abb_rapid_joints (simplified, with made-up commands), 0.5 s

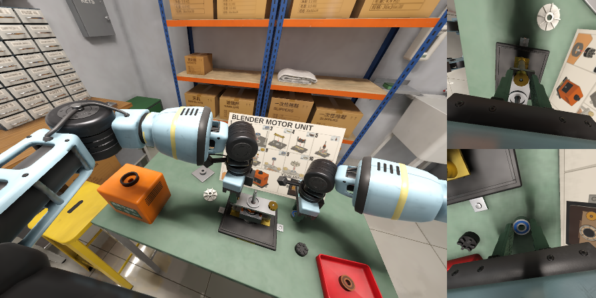R joints 112 37 -108 98 85 -70 -22, 498 -189 821, -1 0 -100, 100 -10 -1, 31. L joints 119 18 -98 100 93 -83 161, 460 34 932, -1 1 -100, 98 -17 -1, 32. Torso joints 425. Base. Head 12 40. Camera 187 17 1343, 75 15 -64, 20 -98 0
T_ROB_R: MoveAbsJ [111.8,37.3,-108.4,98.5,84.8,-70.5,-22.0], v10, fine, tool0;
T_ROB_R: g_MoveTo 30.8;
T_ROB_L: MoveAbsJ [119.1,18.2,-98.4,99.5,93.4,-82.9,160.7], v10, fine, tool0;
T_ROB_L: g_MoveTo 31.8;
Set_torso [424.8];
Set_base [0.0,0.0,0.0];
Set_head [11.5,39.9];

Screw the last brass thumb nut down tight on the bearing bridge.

T_ROB_R: MoveAbsJ [111.7,37.3,-108.5,98.4,84.8,-70.4,-22.0], v10, fine, tool0;
T_ROB_R: g_MoveTo 0.0;
T_ROB_L: MoveAbsJ [118.6,18.2,-97.9,99.5,92.9,-83.3,150.3], v10, fine, tool0;
T_ROB_L: g_MoveTo 13.8;
Set_base [-0.2,-0.2,0.0];
